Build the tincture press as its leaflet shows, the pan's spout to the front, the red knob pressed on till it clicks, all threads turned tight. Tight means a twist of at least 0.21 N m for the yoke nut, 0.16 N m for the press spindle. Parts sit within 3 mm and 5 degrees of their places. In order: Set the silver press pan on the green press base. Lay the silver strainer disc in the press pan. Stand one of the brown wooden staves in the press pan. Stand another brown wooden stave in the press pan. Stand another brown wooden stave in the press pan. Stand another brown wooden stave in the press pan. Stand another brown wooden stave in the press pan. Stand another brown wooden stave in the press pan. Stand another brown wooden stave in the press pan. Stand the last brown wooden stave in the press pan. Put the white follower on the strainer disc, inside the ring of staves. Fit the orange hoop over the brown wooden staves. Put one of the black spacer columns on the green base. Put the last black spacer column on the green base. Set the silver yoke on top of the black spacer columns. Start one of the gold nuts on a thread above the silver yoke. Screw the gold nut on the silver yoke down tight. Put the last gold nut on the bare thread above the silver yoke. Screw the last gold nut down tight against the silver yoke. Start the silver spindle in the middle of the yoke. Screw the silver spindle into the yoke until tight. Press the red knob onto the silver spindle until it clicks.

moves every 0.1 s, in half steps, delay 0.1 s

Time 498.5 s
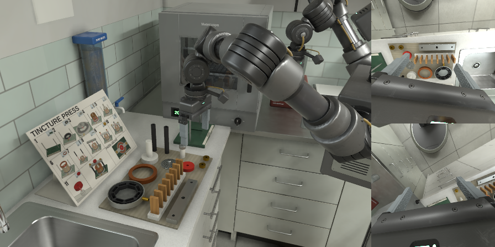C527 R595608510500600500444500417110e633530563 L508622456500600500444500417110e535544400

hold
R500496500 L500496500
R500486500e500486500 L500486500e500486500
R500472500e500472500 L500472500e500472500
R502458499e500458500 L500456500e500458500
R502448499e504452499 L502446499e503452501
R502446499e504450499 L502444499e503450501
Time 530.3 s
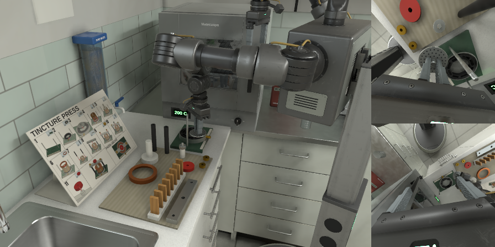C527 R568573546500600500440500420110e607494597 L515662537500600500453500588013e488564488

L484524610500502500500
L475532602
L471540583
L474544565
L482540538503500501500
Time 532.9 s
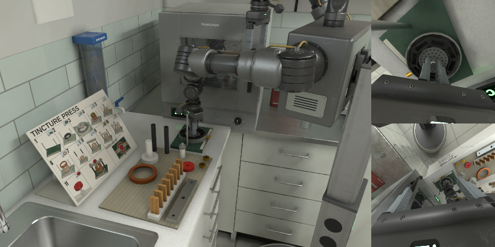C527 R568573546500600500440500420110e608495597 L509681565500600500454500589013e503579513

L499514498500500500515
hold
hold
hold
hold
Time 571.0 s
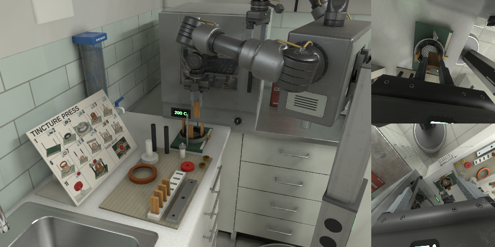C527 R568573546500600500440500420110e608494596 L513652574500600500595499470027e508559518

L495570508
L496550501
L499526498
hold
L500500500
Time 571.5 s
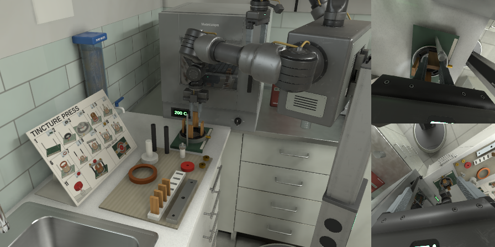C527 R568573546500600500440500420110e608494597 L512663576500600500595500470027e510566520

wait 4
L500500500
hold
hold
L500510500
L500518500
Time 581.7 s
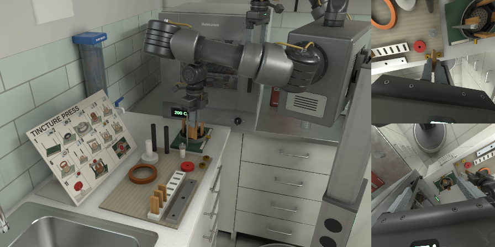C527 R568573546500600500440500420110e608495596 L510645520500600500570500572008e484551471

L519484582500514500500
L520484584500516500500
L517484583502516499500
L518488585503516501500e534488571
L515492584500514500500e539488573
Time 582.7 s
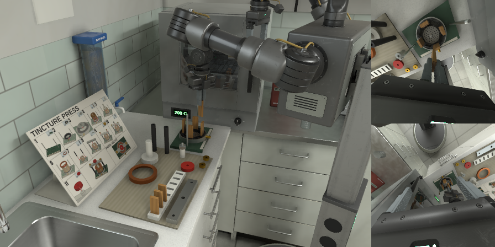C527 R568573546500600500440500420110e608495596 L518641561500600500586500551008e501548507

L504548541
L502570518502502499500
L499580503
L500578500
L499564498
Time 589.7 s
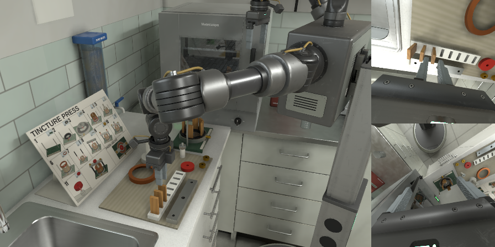C527 R568573546500600500440500420110e608495597 L481663451500600500534500594023e497566400

L503522501
L503542501
L503552501
L500542500
L500524500
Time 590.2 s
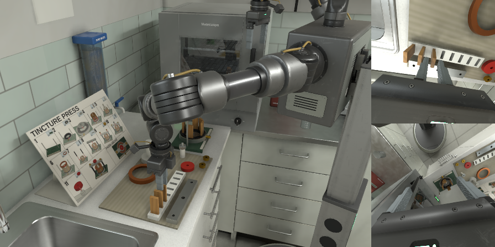C527 R568573546500600500440500420110e608495597 L481669451500600500534500594023e496569401

hold
L503500501
L503500501500500500477
hold
hold
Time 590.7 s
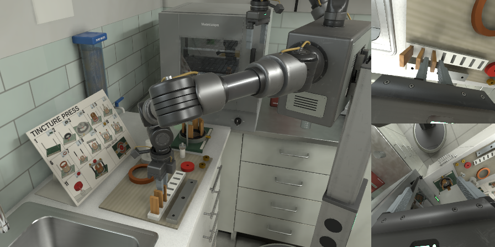C527 R568573546500600500440500420110e608495597 L481672451500600500534500594020e495570402

hold
hold
hold
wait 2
L500476500
L501452502
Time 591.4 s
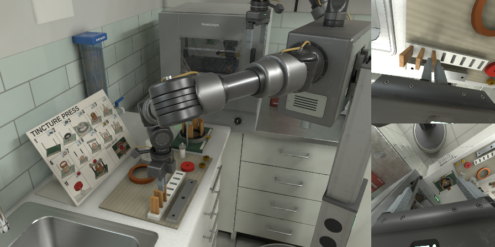C527 R568573546500600500440500420110e608495597 L481672451500600500534500594008e496569402

L501434515500502500500
L503432531500506500500
L500440559500512500500
L501452585500516500500
L503458603498518501500
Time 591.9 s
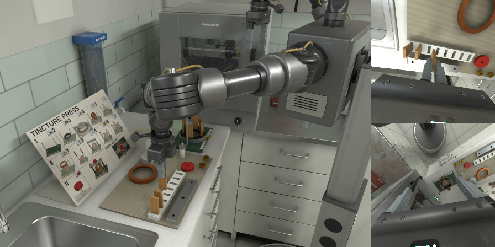C527 R568573545500600500440500420110e608495597 L481657459500600500539500592008e493564407

L504458611500520500500
L506458611500522500500e463464603
L506458611500522500500e469450609
L509458607500522500500e478444608
L509458607500520500500
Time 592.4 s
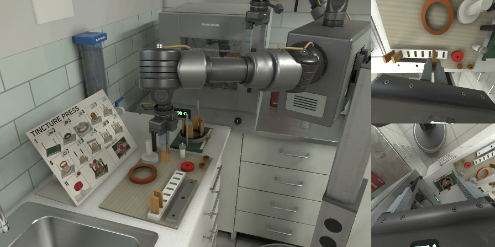C527 R568573546500600500440500420110e608495597 L482648483500600500553500585008e485557427

L510458609502520499500
L510458611502520499500
L512460610500522500500e507450606
L514460610500522500500e515448612
L515466612500522500500
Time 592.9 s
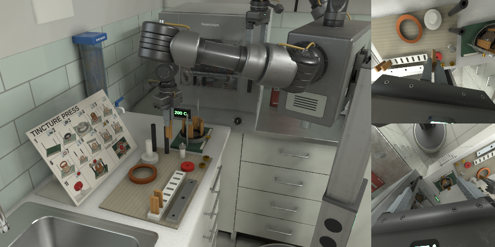C527 R568573545500600500440500420110e608494596 L485637512500600500569500573008e484544459

L520478614502522499500
L522496613500522500500
L525512610500522500500
L528524607501520502500
L534534605503520501500
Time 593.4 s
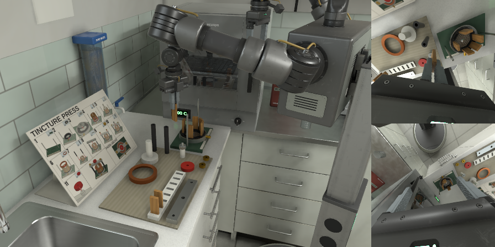C527 R568573546500600500440500420110e608495596 L490634537501600499580500560008e489543480

L539538595503520501500
L539544579500518500500
L528558554500512500500
L517578530
L505586509503502501500
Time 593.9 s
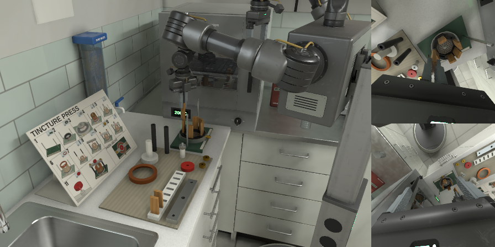C527 R568573546500600500440500420110e608495596 L498645559500600499588500547008e497551502

L501582502
L499564498
L502546499
L500522500
L502508499
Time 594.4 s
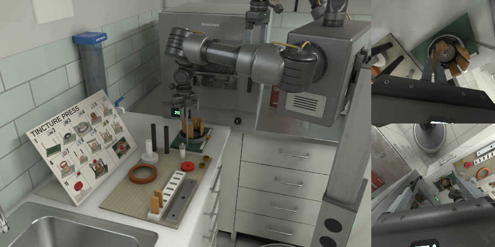C527 R568573546500600500440500420110e608495597 L499662560500600500589500546008e497563506

hold
hold
hold
L500508500
L503518501
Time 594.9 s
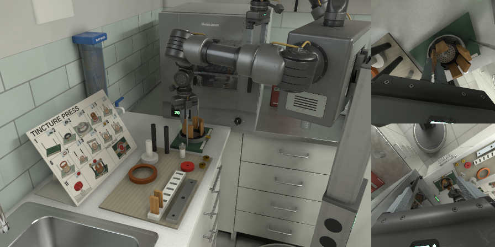C527 R568573546500600500440500420110e608495597 L499663560500600500589500546008e497564506

L503522501
L500520500
L500512500
hold
hold
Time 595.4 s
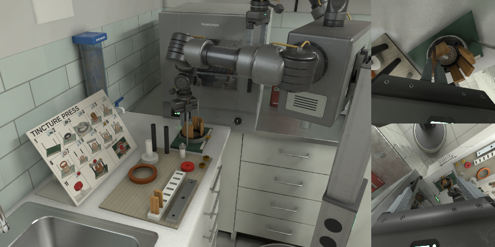C527 R568573546500600500440500420110e608495597 L499668560500600500589500546008e498567506

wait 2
L500500500
L500504500
L500512500
L500516500500500500512
hold
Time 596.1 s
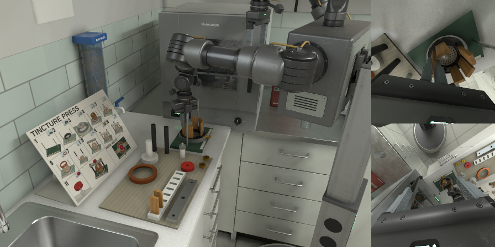C527 R568573546500600500440500420110e608495597 L499669560500600500589500546008e498568507

hold
hold
L500486500
L499462498
L497440499
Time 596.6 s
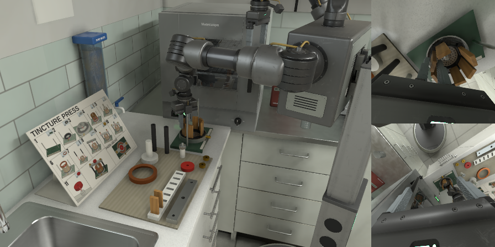C527 R568573546500600500440500420110e608495597 L499668560500600500589500546020e498569507

L496426495500500500503
L484426485498496501500
L468436469500492500500
L456450454499488498500
L452458443499486498500
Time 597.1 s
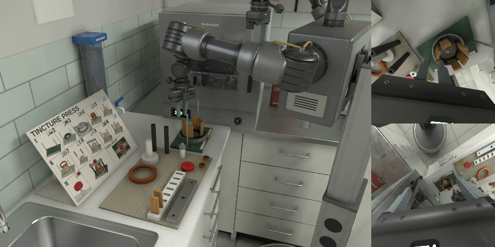C527 R568573546500600500440500420110e608495597 L495652556500600501587500549023e495557501

L453466436499486498500
L460474431500486500500
L465484426498486501500e475480430
L470492424498486501500
L473496420500486500500
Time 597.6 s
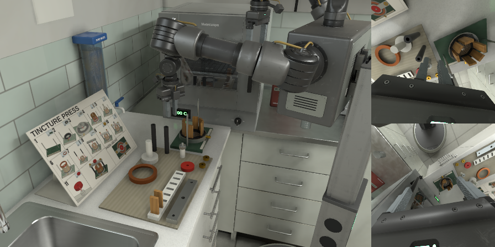C527 R568573546500600500440500420110e608494597 L484645538500600500580500560023e487551482

L477500419500486500500
L478500416500486500500
L482502415500484500500
L485504418500484500500
L490506419499486498500
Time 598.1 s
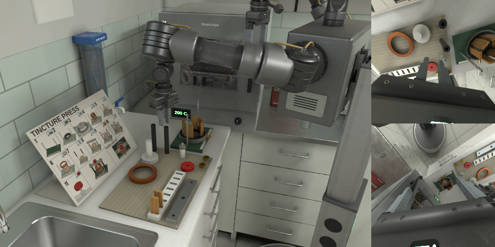C527 R568573546500600500440500420110e608494597 L479646519500600501572500569023e483551465

L490510419497486499500
L492512418500486500500e500502423
L493514417500486500500
L495514415500486500500
L497512414498486501500
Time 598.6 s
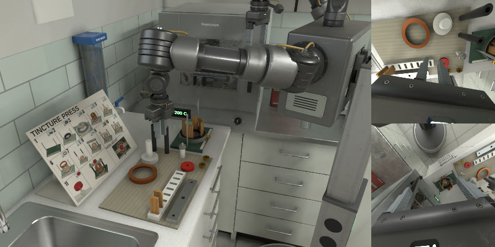C527 R568573546500600500440500420110e608495597 L477648499500600500563500577023e482552446

L497512416500484500500
L500512417500484500500
L500514417500484500500
L502514416500486500500
L502514416500486500500
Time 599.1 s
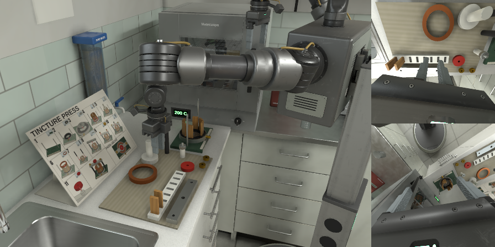C527 R568573546500600500440500420110e608495597 L476652478500600500553500585023e486556426

L504514416500486500500
L504514416497486499500e530512430
L504514418497486499500e534512428
L504512418500486500500e539514431
L506516421500486500500
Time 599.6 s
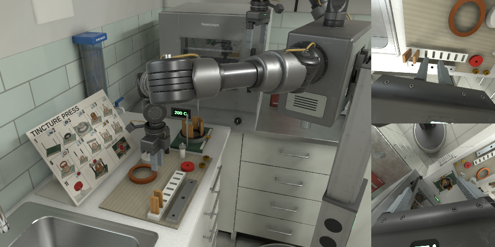C527 R568573546500600500440500420110e608495597 L477655458500600500542500591023e493560407

L505522426500486500500
L505530443498490501500
L504534464500494500500
L501528485e505518492
Le502514495
